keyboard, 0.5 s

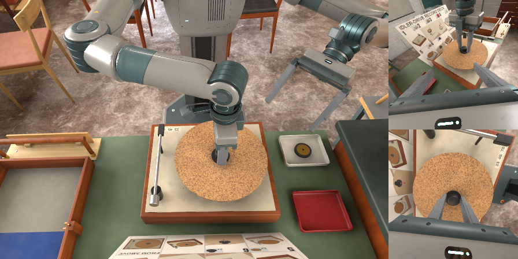R 52 598 361, 0 100 0, -4 0 100, 44. L 239 519 435, -61 57 -55, -67 0 74, 128. Base. Camera 1514, -3 80 60, 100 4 0

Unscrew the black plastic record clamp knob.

R> s1 x44
